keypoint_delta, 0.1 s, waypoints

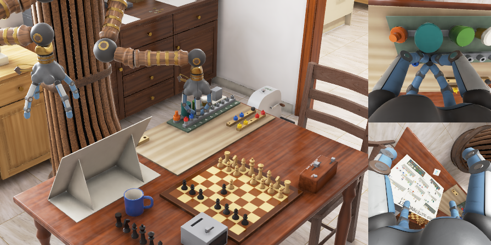R -509 953 1826, 0 100 0, 70 0 72, 195, tips 0 -110 179, 109 0 179, 0 109 179, -109 0 179. L 55 1222 2254, 1 100 3, -4 -3 100, 14, tips 0 18 176, 18 2 175, -3 -15 175, -16 -3 175. Base. Camera 2042, 0 49 87, 100 1 0

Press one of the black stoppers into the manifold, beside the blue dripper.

R500500500500500499500500499t500500500i500500500m500500500r500500500 L500506500500501486499501513t500487493i480500487m500519488r518500489 B500500500
